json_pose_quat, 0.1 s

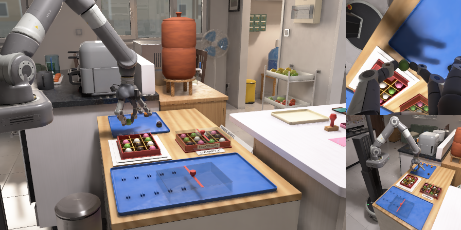R 520 139 84, -5 -2 -100, 91 41 -5, 27, tips 0 -25 176, 30 125 157, 0 25 178, -30 125 157. Base. Camera -8 -1214 535, 47 83 -29, 87 -50 -1
{"arm": {"position": [0.520, 0.139, 0.084], "rotation": [0.015, -0.544, -0.839, 0.019], "gripper": 0.027, "thumb": [0.000, -0.025, 0.176], "index": [0.030, 0.125, 0.157], "middle": [0.000, 0.025, 0.178], "ring": [-0.030, 0.125, 0.157]}, "base": [0.000, 0.000, 0.000]}

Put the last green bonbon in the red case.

{"arm": {"position": [0.514, 0.089, 0.084], "rotation": [0.020, -0.522, -0.852, 0.028], "gripper": 0.012, "thumb": [0.000, -0.021, 0.175], "middle": [0.000, 0.019, 0.176]}}
